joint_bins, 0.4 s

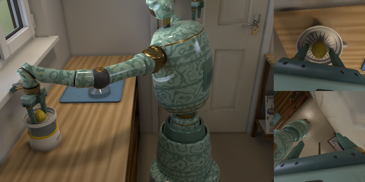R joints 133 17 48 122 6 123 -16, 114 -502 1104, 0 0 -100, 0 -100 0, 110. L joints 118 76 -93 49 129 -125 24, 448 695 953, 0 0 -100, 14 -99 0, 68. Torso joints 211. Base. Camera -457 1405 1651, 43 -76 -49, -88 -47 -5

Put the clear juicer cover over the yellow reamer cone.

128 128 128 128 128 128 128 255 134 127 130 127 130 118 134 158 128 128 128 128
